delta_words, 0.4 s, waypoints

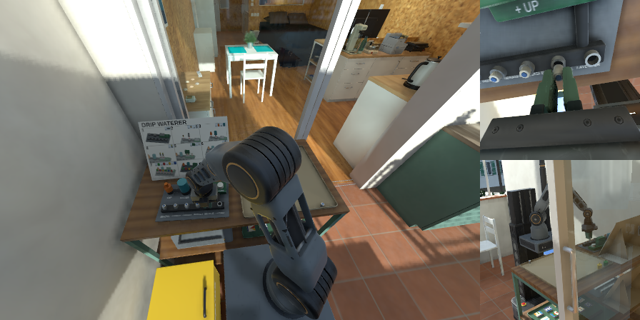R -138 625 332, 0 100 1, 100 0 7, 12. Base. Head -7 47. Camera 693, 0 73 68, 100 0 0

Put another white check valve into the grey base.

R down 11 close 12 B500500500
